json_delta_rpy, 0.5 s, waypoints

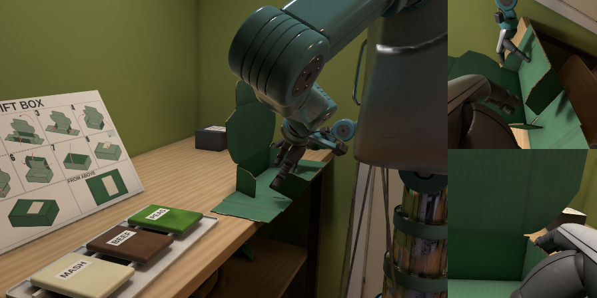R 450 -140 827, 36 53 -77, 93 -24 27, 96, tips 20 -13 121, 21 96 126, 4 106 125. L 274 169 906, 42 7 -90, -40 91 -11, 96, tips 15 13 123, 21 -105 124, 4 -106 126. Base. Camera -160 946 1181, 59 -77 -24, -80 -61 0

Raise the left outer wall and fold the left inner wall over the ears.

{"right": {"position": {"x": -2.0, "y": 1.0, "z": -9.9}, "rotation": {"roll": -1.0, "pitch": -0.7, "yaw": 0.1}, "grip": 0.88, "thumb": {"thumb_x": -7.6, "thumb_y": 5.7, "thumb_z": 0.7}, "index": {"index_x": 0.1, "index_y": -4.0, "index_z": 1.0}, "middle": {"middle_x": 0.0, "middle_y": -0.2, "middle_z": 0.0}}, "left": {"position": {"x": -39.4, "y": 24.7, "z": -76.1}, "rotation": {"roll": 3.9, "pitch": -21.4, "yaw": -0.6}, "thumb": {"thumb_x": 0.4, "thumb_y": 0.6, "thumb_z": 0.4}, "index": {"index_x": 0.1, "index_y": -0.1, "index_z": -0.2}, "middle": {"middle_x": 0.0, "middle_y": -0.2, "middle_z": 0.0}}, "base": {"forward": 0.1, "left": 0.1, "turn_left": 0.0}}
